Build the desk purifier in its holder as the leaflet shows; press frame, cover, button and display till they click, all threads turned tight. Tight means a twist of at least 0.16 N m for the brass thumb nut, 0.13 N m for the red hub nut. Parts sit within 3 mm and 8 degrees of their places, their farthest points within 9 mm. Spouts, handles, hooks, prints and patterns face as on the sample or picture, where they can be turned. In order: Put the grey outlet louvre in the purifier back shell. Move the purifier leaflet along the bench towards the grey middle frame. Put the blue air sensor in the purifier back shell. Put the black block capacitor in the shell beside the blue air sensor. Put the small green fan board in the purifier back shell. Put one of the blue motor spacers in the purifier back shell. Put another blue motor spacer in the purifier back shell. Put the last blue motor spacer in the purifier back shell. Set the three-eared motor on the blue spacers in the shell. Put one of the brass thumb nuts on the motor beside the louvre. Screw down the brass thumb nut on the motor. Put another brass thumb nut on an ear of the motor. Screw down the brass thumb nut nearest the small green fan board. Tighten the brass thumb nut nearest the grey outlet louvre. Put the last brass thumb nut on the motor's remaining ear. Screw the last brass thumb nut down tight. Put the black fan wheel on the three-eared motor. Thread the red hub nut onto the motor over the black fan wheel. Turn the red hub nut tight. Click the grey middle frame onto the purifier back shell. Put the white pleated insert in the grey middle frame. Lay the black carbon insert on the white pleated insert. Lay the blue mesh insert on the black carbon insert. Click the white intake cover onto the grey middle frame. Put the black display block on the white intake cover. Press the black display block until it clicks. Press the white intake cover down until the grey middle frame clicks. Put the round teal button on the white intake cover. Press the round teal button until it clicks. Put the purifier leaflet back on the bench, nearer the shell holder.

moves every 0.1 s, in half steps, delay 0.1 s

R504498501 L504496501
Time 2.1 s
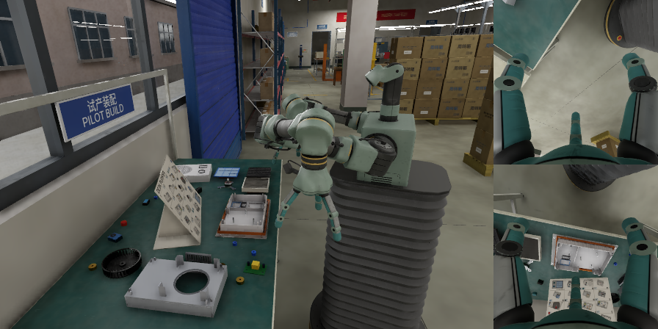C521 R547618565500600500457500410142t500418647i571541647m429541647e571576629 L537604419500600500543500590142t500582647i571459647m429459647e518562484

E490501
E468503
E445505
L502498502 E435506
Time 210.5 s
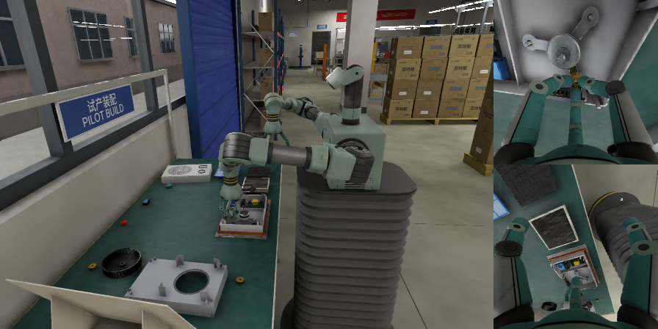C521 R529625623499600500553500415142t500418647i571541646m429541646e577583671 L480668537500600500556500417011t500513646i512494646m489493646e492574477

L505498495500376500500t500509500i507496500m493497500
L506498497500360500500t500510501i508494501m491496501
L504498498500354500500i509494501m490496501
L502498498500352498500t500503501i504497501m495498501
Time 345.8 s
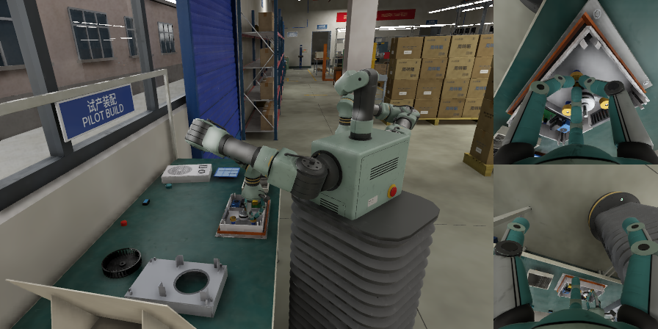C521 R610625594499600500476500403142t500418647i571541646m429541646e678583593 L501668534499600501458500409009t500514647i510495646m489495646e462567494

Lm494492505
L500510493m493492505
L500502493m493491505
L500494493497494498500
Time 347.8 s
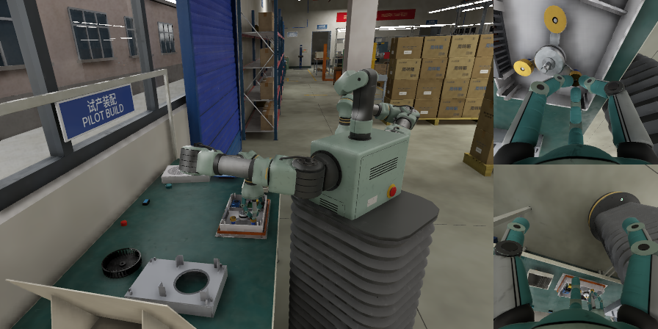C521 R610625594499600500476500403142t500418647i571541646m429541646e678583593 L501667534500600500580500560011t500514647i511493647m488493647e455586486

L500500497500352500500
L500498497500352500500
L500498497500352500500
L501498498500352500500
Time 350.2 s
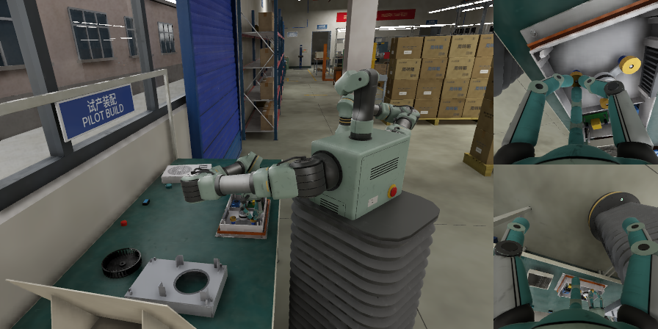C521 R610625594499600500476500403142t500418647i571541646m429541646e678583594 L502668534500600500400500502010t500514647i512494646m489495646e455608481

L498512496500652500500m500496502
L498512496500650500500i499497502m499495502
L498512496500650500500
L500512497500652500500
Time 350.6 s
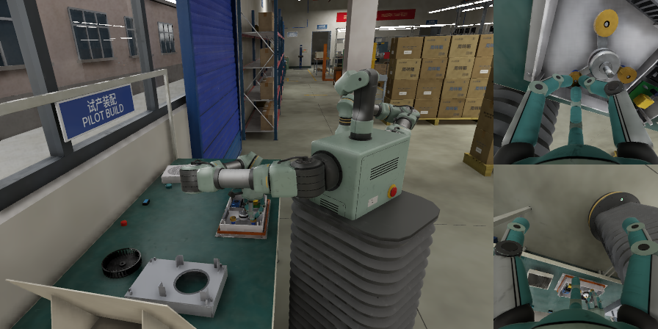C521 R610625594499600500476500403142t500418647i571541646m429541646e678583593 L502668534500600500434500575011t500514647i512493646m489494646e454600482

L501512496500652500500
L501514496500652500500
L501514496500652500500i499500502
L501514496500652500500
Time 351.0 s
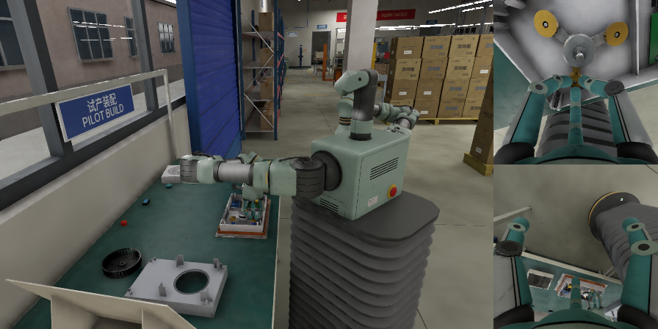C521 R610625594499600500476500403142t500418647i571541646m429541646e678583593 L501668534500600500511500599012t500514647i512492647m489493647e454593484

L501514496498652499500i500501501m499497501
L501514496498652499500i500501501m499497501e506464515
L499514494498652499500e510464517
L499514494500652497500i501502501m500497501e508460513
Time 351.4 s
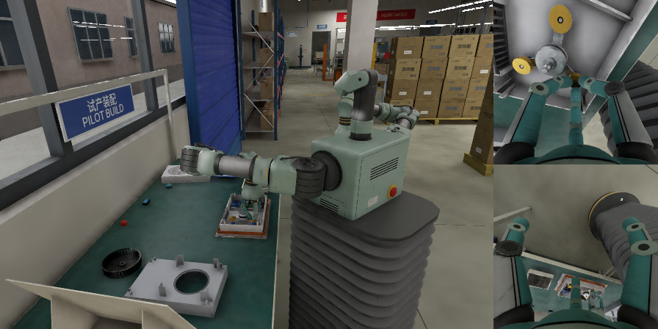C521 R610625594499600500476500403142t500418647i571541646m429541646e678583593 L501668534499600500581501558012t500514647i510491647m487493647e455586487

L499514494500650497500i502503501e509464514
L500512493500650497500e512468517
L499512494498652499500i504504501
L501512496498652499500i505504501m502493502
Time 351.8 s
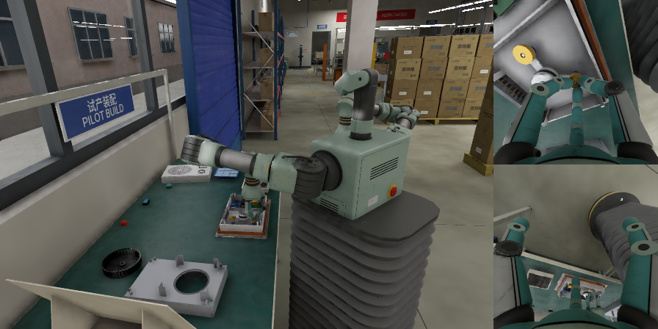C521 R610625594499600500476500403142t500418647i571541646m429541646e678583593 L502668534499600500598501480011t500514647i508490646m487496646e457579489

L500512497498652499500
L502512497498652499500i507504502m501492502
L502512497498652499500i508505503m500491503
L502510497498652499500i509505503
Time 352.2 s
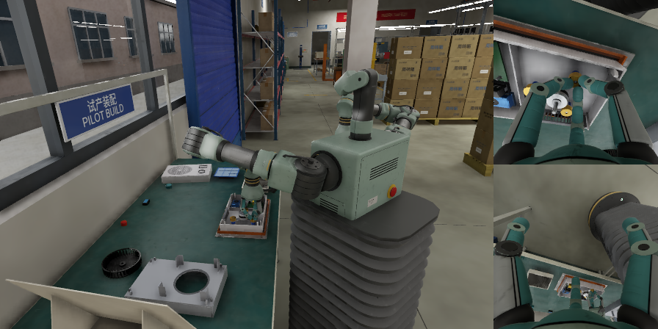C521 R610625594499600500476500403142t500418647i571541646m429541646e678583593 L501668534499600500551500414009t500514647i508492645m488498646e459573491

L502510497498652499500m500489503
L502510494498644499500i511505503m499489503
L502512497500606497500i510503503m499488503
L502512494498560499500i511503503m498489503
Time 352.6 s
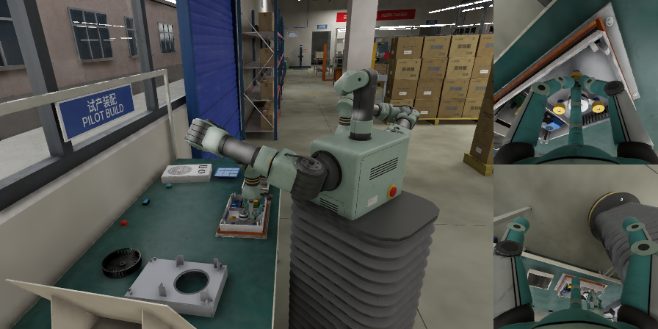C521 R610625594499600500476500403142t500418647i571541646m429541646e678583593 L501668534499600501472500404007t500514647i509494646m491494646e462567494

Li512503503m496490503
hold
L500512493498504499500i511500503m495491503
Lt500499500m495492504
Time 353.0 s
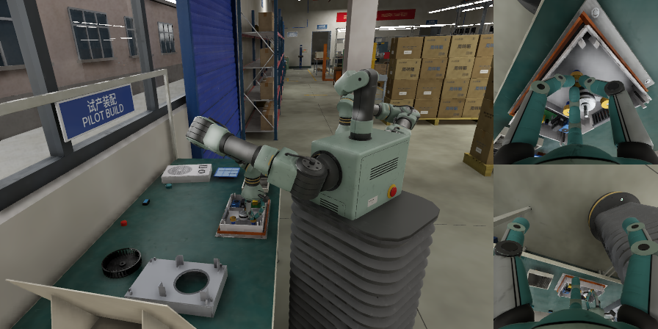C521 R610625594499600500476500403142t500418647i571541646m429541646e678583593 L501668534499600501457500410010t500514647i511496645m490490647e462566495

L500510493i511499504m499503500
Li511498504m501507498
L500504493t500499500i511498505m502508498
L500496493i511497505
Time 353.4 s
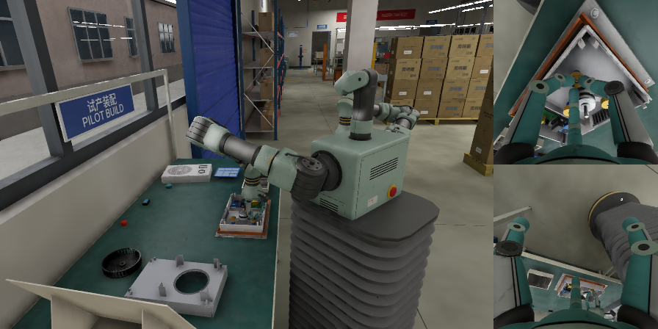C521 R610625594499600500476500403142t500418647i571541646m429541646e678583593 L501668534500600500457500410013t500514647i512496645m487489648e463566495

L500492493498478499500
L500492493498438499500i510496505
L501494496500398500500i503497502
L501496496500374500500t500501500i493500498
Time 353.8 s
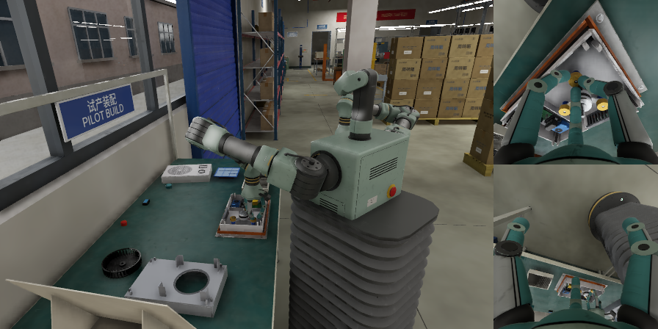C521 R610625594499600500476500403142t500418647i571541646m429541646e678583593 L501667534500600499473499404016t500513647i521493650m488493647e462566494

L500496497500364500500i491501497
L500498497500362500500i493501497
L500498497500360500500
L500498497502362501500
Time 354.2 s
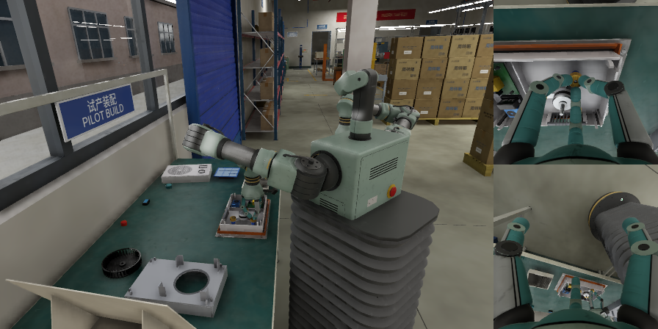C521 R610625594499600500476500403142t500418647i571541646m429541646e678583593 L502667534500600499546499411012t500514647i513493647m488493647e460570492

L500498497502362501500e490528490
L500498497500362500500
L500498497500362500500
L500498497500362500500
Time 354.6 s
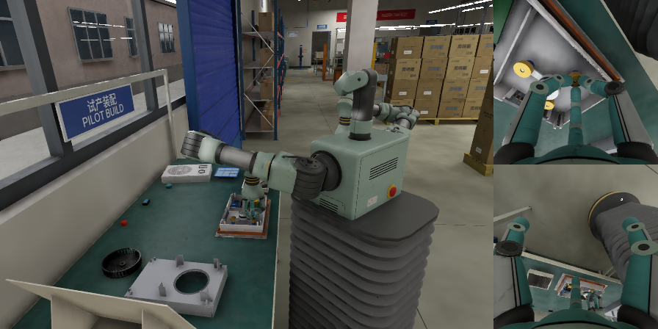C521 R610625594499600500476500403142t500418647i571541646m429541646e678583593 L502667534500600500595500469011t500514647i512493647m488493647e458575489

L500498497500362500500
L500498497500360500500
L500498497500362500500
L500500497500362500500
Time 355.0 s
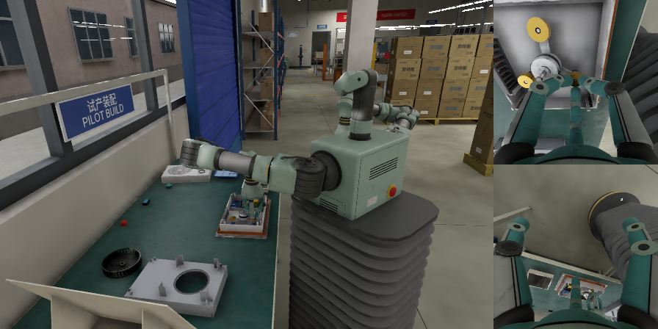C521 R610625594499600500476500403142t500418647i571541646m429541646e678583593 L501667534500600500589500545011t500514647i512493647m488493647e456581487

L500498497500362500500
L501498498500362500500
L501498498500362500500
L500498497499362502500
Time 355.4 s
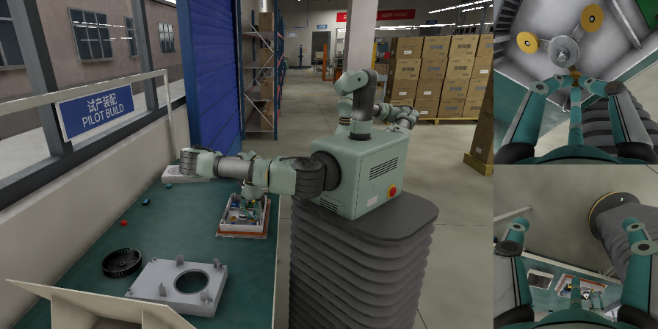C521 R610625594499600500476500403142t500418647i571541646m429541646e678583593 L501667534500600500541500591011t500514647i512493647m488493647e455587485

L500498497499360502500
L500498497499360502500
L500500497500362500500e499536492
L500500497500362500500
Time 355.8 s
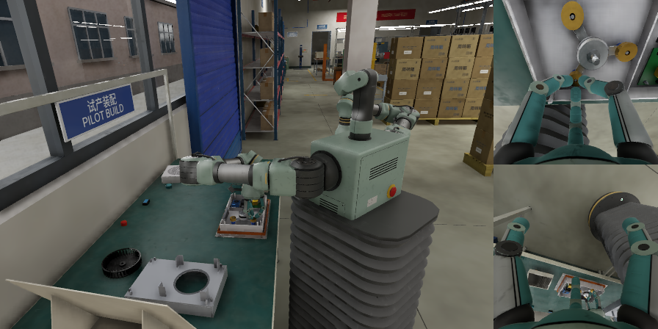C521 R610625594499600500476500403142t500418647i571541646m429541646e678583593 L501667534500600499456501590011t500514647i512493647m488493647e454594484

L500498497502362501500
L500498497500362500500
L500498497500362500500
L500498497500362500500
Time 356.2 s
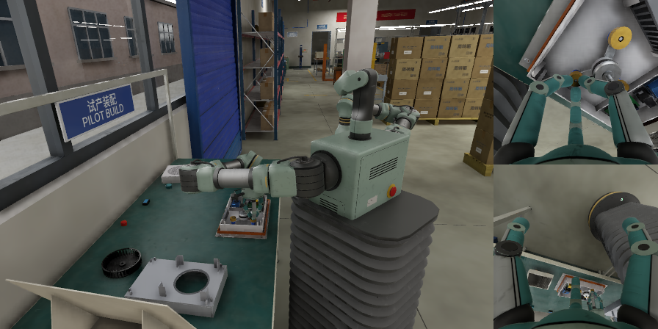C521 R610625594499600500476500403142t500418647i571541646m429541646e678583593 L501667534500600500406500533011t500514647i512493647m488493647e454600482

L501504496500384500500
L501514496500426500500
L501518498
L500514497
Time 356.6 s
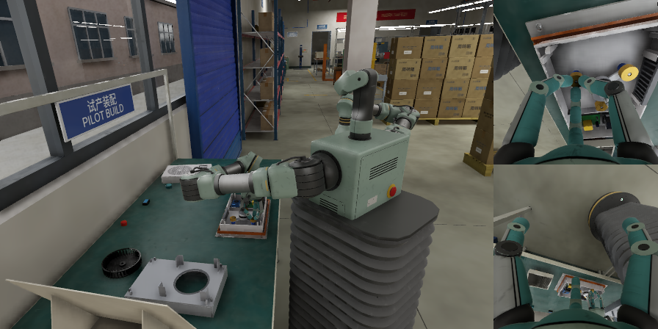C521 R610625594499600500476500403142t500418647i571541646m429541646e678583593 L502668534500600500403500475011t500514647i512493647m489493646e455607481

hold
Lm498499501
Li498500500
L499512494m497499502
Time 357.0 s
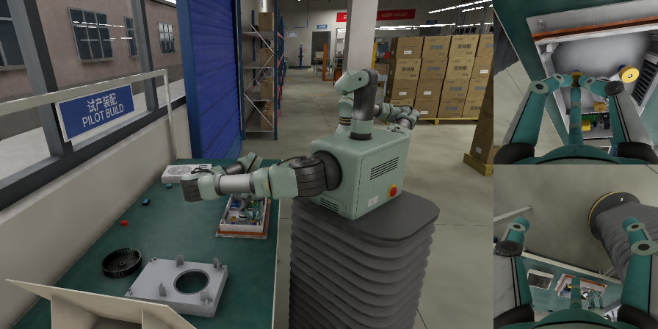C521 R610625594499600500476500403142t500418647i571541646m429541646e678583593 L502668534500600501404500472011t500514647i513493647m490494645e455608481

L499512494497508500500i498500499
L499512494499544502500
L499512494499586502500m497499502
L499512494500620500500m497498503
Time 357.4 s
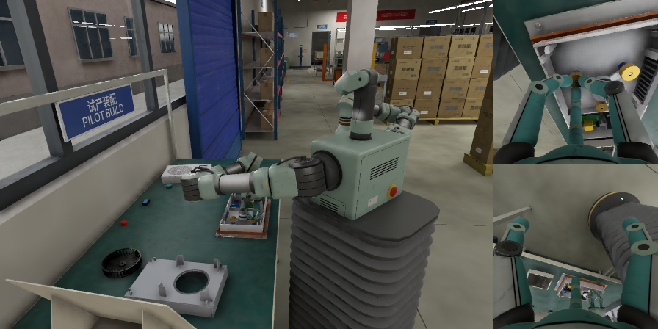C521 R610625594499600500476500403142t500418647i571541646m429541646e678583593 L502668534500600500402500483011t500514646i512492646m489494646e455607481

L500510497498636499500i499502500
L500510497498640499500
L500510497497642500500t500501501i500504500
L498510496500642500500i500505500
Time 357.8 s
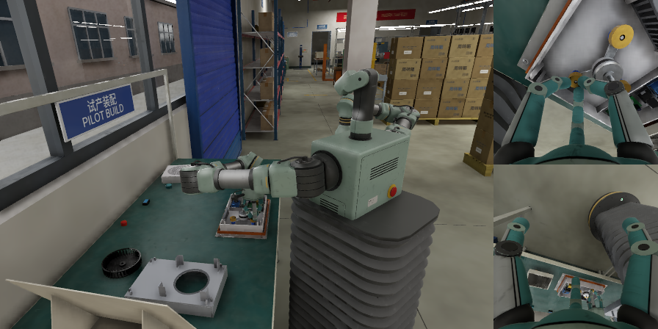C521 R610625594499600500476500403142t500418647i571541646m429541646e678583593 L502668534500600500415500552012t500513646i510488647m486498647e454601482

L500498497500474500500m501494501
Li500507499m501494501
Lt500502501i502509499m502494500
Li500508499m502498500
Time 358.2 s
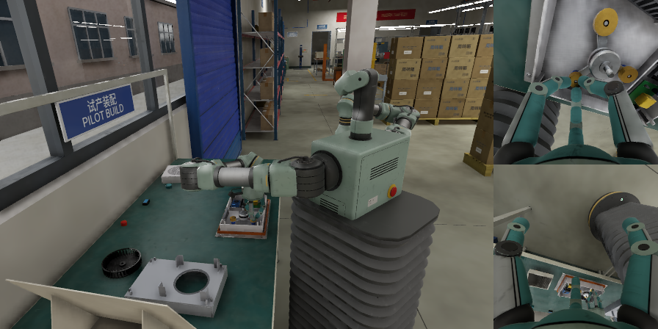C521 R610625594499600500476500403142t500418647i571541646m429541646e678583593 L502668534500600500421500562013t500513647i512490647m487493648e454599483

Li500507499m501501499
hold
L498496499i499506498
L496492499502512501500t500507501i504503499m495498500
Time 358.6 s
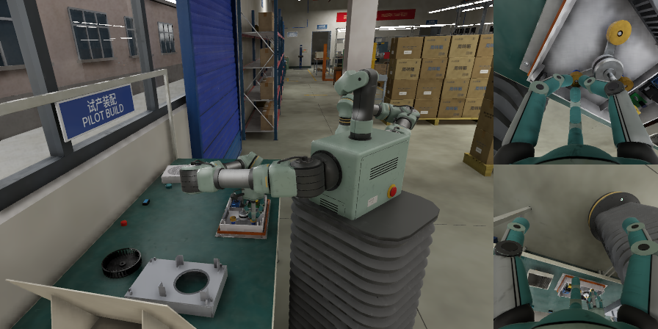C521 R610625594499600500476500403142t500418647i571541646m429541646e678583593 L502668534500600500413500550012t500514647i513494647m488493647e454601483

L496492499502546501500t500512500i508499498m492496500
L497494498502580501500t500509499i508497498
L500496497500606500500t500504499i505494500
L500498497500604500500i501495501
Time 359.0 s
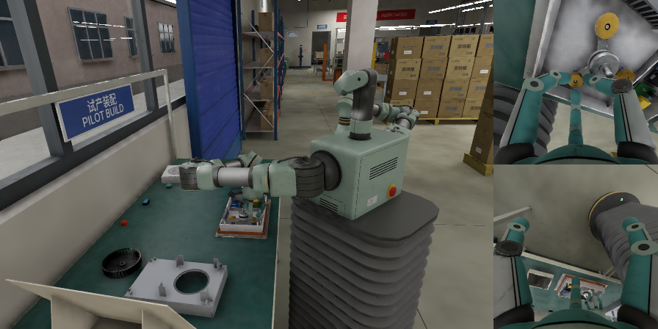C521 R610625594499600500476500403142t500418647i571541646m429541646e678583593 L501667534500600500424500565025t500521646i519494645m482490647e454598483

L501502498500574500500t500502501
L501504498i499498501
L501510498t500499500
L500514497t500499500
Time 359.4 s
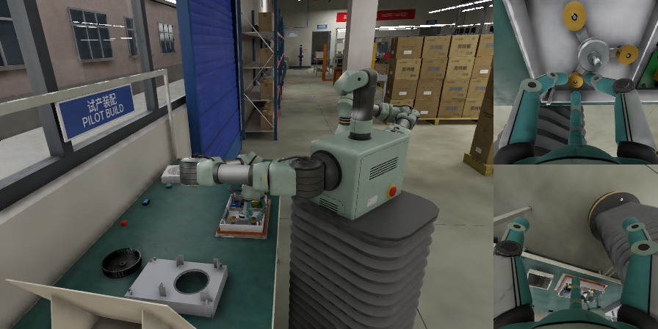C521 R610625594499600500476500403142t500418647i571541646m429541646e678583593 L501668534500600500463500593030t500524647i520489646m481489647e454595484

L500516497
L500514497
hold
L500504497500500500500
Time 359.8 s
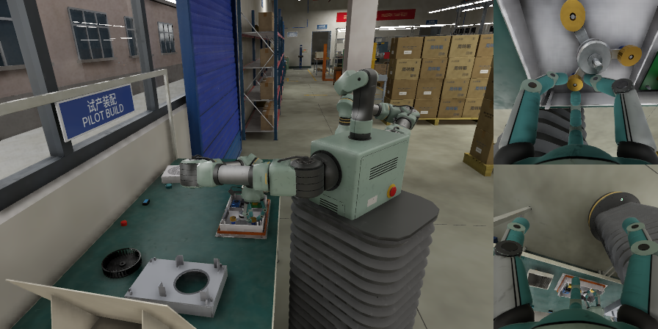C521 R610625594499600500476500403142t500418647i571541646m429541646e678583593 L501670534500600500463500593029t500523647i520489647m482489646e454596484

Lm498499501
L500504497t500495500i495503500m503502501
hold
Lt500495500i495503500m504502500
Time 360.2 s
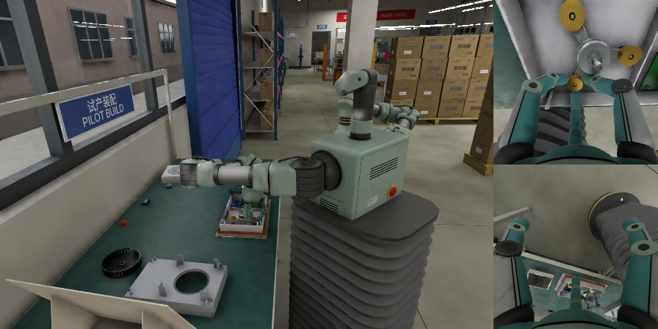C521 R610625594499600500476500403142t500418647i571541646m429541646e678583593 L501670534501600500463500593025t500521647i518490647m482490647e454596483

Lt500495500i500500499m500500499
Lt500499500i497502499m502501499
Lt500489495i483509491m515509492
Lt500481489i472516482m526516483
Lt500475485i467519475m532519476
Lt500476485
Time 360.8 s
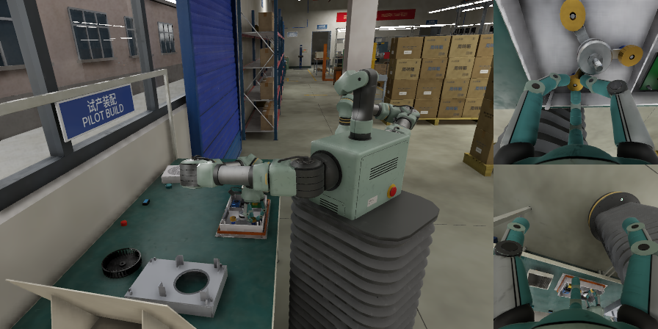C521 R610625594499600500476500403142t500418647i571541646m429541646e678583593 L501670534501600500463500593018t500516646i515490646m485491646e454597484

hold
L500502497
Lm531518477
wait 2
L500502497502522501500
L500502497502542501500
L500502497500560503500
L500502497500568503500i470521477m532516477
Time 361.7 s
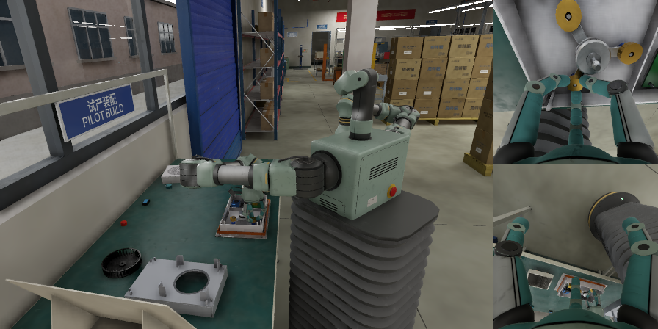C521 R610625594499600500476500403142t500418647i571541646m429541646e678583593 L501670534501600500471500596018t500516646i514489646m484492646e454596483

L501502498500570503500
L502500497502568501500i474524478m534513477
L504500498500556500500i476525479m535512477
L502500497500542500500i477526478
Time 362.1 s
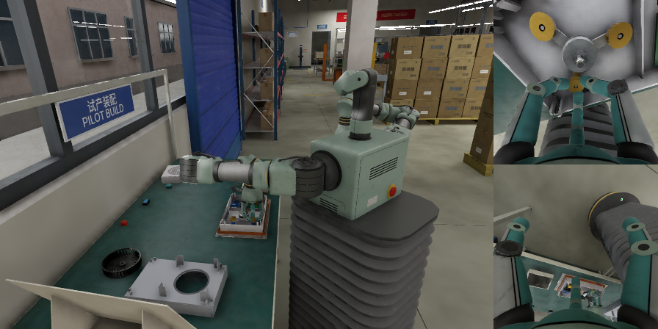C521 R610625594499600500476500403142t500418647i571541646m429541646e678583593 L501670534500600500508500600018t500516646i510487645m482495646e454593485

L502500497500532500500i477527478m536510476
L502500497500526500500
L501498498500492500500
Lt499476485i477527478m538509476
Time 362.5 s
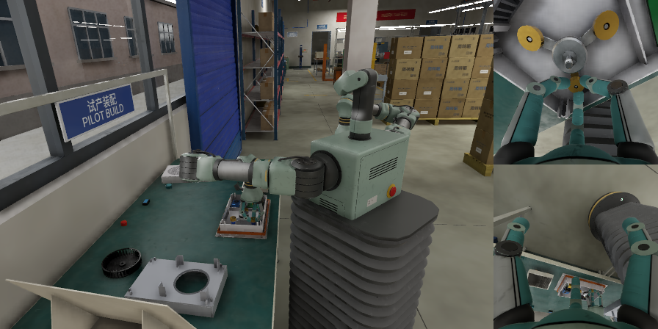C521 R610625594499600500476500403142t500418647i571541646m429541646e678583593 L501670534500600500528499596018t500516646i511488646m481495646e454591485

hold
hold
hold
L501498498500512500500t499476486m538509476
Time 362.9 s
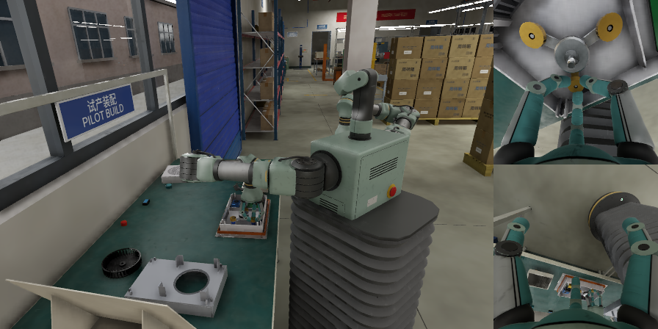C521 R610625594499600500476500403142t500418647i571541646m429541646e678583593 L501670534500600500521500598018t500516645i513490646m482494646e454592485

L501498498500524500500
L501498498500534500500t499476486i476526478m538508476
L501498496502534501500t499476486
L501498496502530501500t499476486
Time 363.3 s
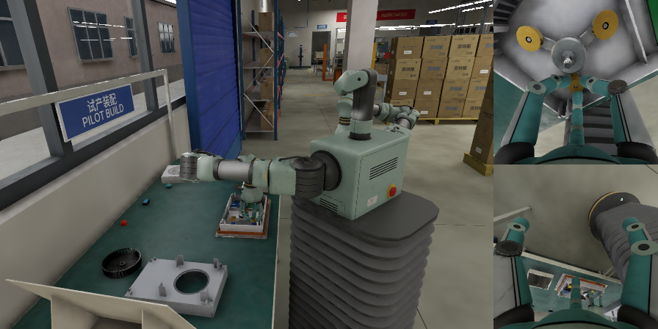C521 R610625594499600500476500403142t500418647i571541646m429541646e678583593 L501670534500600500530500596018t500516646i513490646m482494646e455591485

L500498497500490500500t499476486i477526478m539507476
Lt499476485
Lt498476485i477527478
Lt498476485
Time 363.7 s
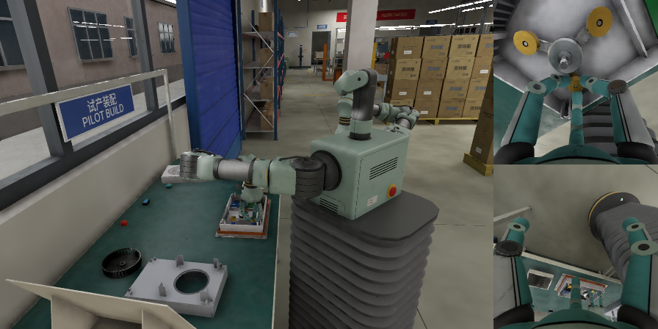C521 R610625594499600500476500403142t500418647i571541646m429541646e678583593 L501670534500600500532500595018t500516646i514491646m483493646e455591485

Lt498476486m539509475
Lt499487494i485512491m521507490
Lt500501500i499500500m500501500
Lt500502500i501499500m499499500
hold
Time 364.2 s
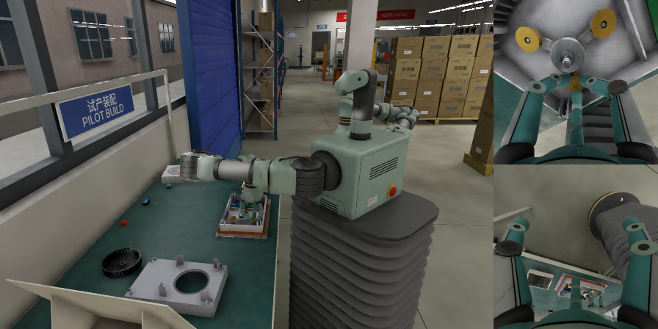C521 R610625594499600500476500403142t500418647i571541646m429541646e678583593 L501670534500600500530500596020t500517646i514490647m482493647e454591485

Lm501499499
hold
L501498498500482500500t500506500i507498500m497496500
L501498498500450500500t500508501i508497500m497494500
L500498497500438500500i506497500
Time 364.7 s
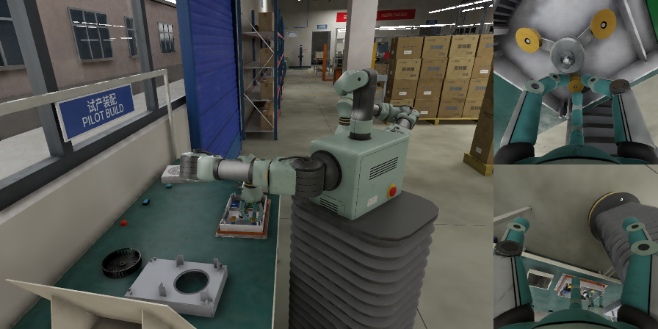C521 R610625594499600500476500403142t500418647i571541646m429541646e678583593 L501670534500600500529500596025t500519646i517489647m479491646e454591485

L500498497500452500500t500503500i502499500m499498500
L500498497
hold
hold
